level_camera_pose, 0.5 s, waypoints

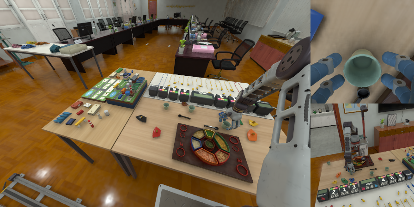R 530 633 467, 0 100 -1, 24 0 -97, 57, tips 19 -37 147, 18 37 146, -18 37 146, -18 -36 146. Base. Head 15 42. Camera 674, 0 67 74, 100 0 0
R633658367500600499524500403057t500500500i500500500m500500500r500500500 B500500500 E500500

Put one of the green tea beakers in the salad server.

R633659367500600500524500403039t500511500i500489500m500489500r500511500
